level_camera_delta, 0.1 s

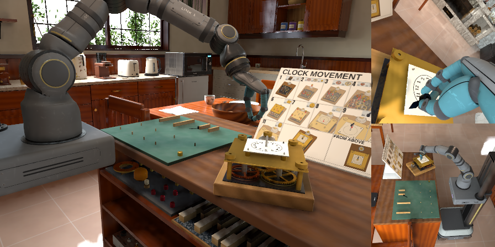R 179 161 686, 0 100 1, 65 1 -76, 5, tips 13 29 104, 20 47 106, 5 47 105. Base. Camera 323, 0 26 97, 100 -1 0

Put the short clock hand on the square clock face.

R515491460499545500495t502513496i498493497m500495498 B500500500
